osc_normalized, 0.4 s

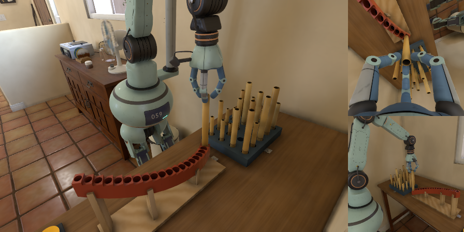R 410 -30 258, 1 1 -100, -58 81 0, 26, tips 0 -21 146, 18 10 145, -19 11 146. Base. Camera 780 -421 520, -69 50 -52, 62 79 -7

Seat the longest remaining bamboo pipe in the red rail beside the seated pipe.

[0.040, 0.109, 0.197, 0.000, 0.000, 0.000, 0.45, 0.000, 0.000, 0.000, 0.000, 0.000, 0.000, 0.000, 0.000, 0.000, 0.000, 0.000, 0.000]
